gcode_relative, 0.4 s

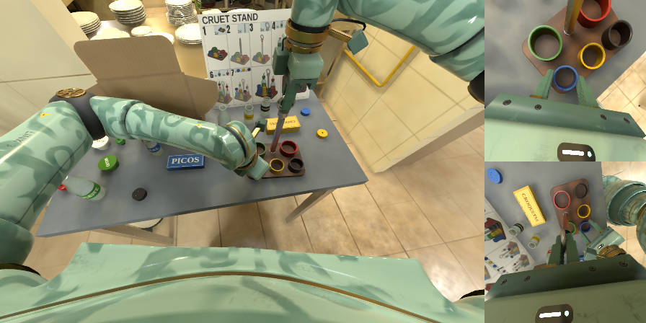R 464 -87 214, 0 0 -100, -100 -9 -1, 7. L 388 -30 37, 30 -29 -91, -70 -72 -1, 44. Base. Camera 145 3 471, 51 2 -86, 4 -100 0

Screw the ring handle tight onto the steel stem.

T1 G91 G1 X-0.6 Y0.2 Z-5.7 A0.0 B0.0 C0.0 S0.0
T2 G91 G1 X0.0 Y0.0 Z0.0 A0.0 B0.0 C0.0 S34.4
